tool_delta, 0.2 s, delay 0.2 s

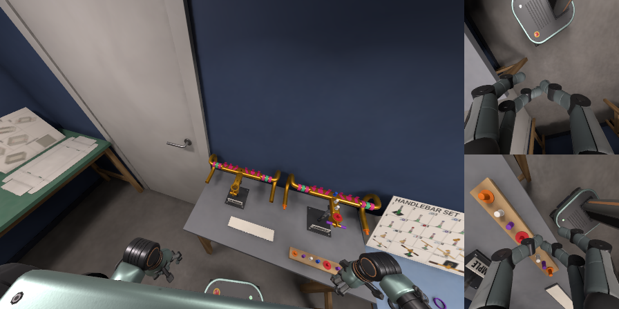R 423 795 58, -5 100 -5, -74 -7 -67, 8, tips 0 -6 143, 12 33 146, -12 4 144. L -252 750 90, 2 100 -2, -67 0 -75, 8, tips 0 6 144, 12 -33 146, -12 -5 145. Base. Head 6 47. Camera 1693, 0 73 68, 100 0 0

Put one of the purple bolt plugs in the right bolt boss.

R503500500500500500499t500500500i500500500m500500500 L503500499500500500499t500499500i500500500m500501500 B509513499
